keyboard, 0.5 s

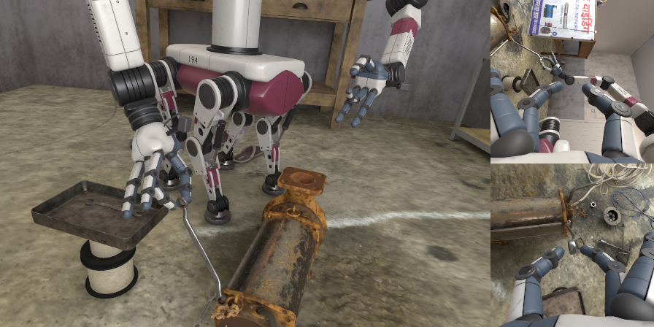R -104 314 512, 44 80 -40, -44 -19 -87, 25, tips 0 -22 145, 23 102 129, 0 21 147, -23 102 129. L 272 116 780, -69 1 -72, -1 -100 0, 30, tips 0 25 145, 23 -102 129, 0 -23 147, -23 -103 129. Camera 660, 3 41 91, 100 -7 0

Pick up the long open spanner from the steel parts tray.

R> a15 r28 w14 z15 thumb 0 -1 0 middle 0 1 0
